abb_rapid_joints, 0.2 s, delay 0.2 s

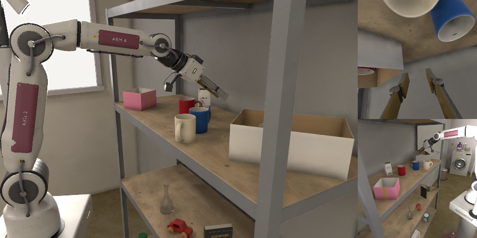R joints -16 5 93 -1 29 1, 629 176 1264, 77 21 -61, -27 96 -1, 40. Camera 398 -757 1460, 9 95 -29, 100 -10 -1
MoveAbsJ [-16.4,5.4,93.2,-1.3,28.7,1.2], vmax, fine, tool0;
g_MoveTo 40.4;

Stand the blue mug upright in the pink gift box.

MoveAbsJ [-30.0,1.9,100.1,-21.9,29.8,28.1], vmax, fine, tool0;
